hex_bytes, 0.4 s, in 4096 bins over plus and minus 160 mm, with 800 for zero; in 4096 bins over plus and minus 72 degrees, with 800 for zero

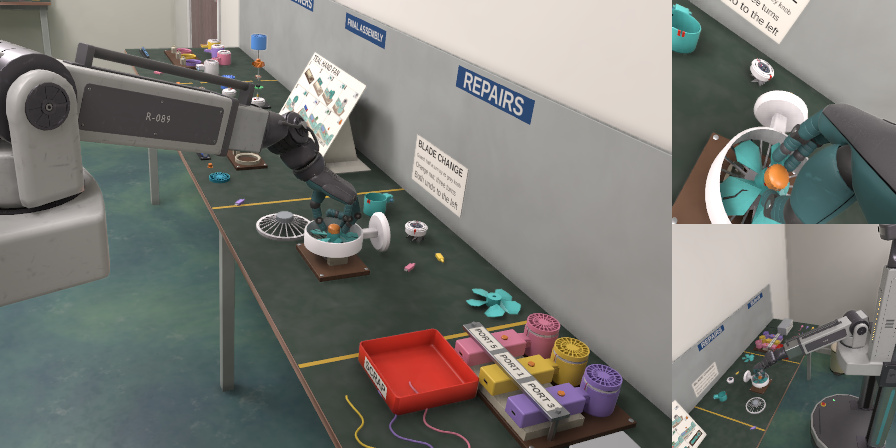R 39 627 1271, -1 100 0, 99 1 15, 29, tips 15 26 122, 24 70 123, 6 70 123, -9 32 79, -18 32 70. Base. Camera 712, 3 44 90, 100 -7 0

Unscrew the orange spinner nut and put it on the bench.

7FE80D804805805D02B10800800800800800800800800800800800800800800800800800800
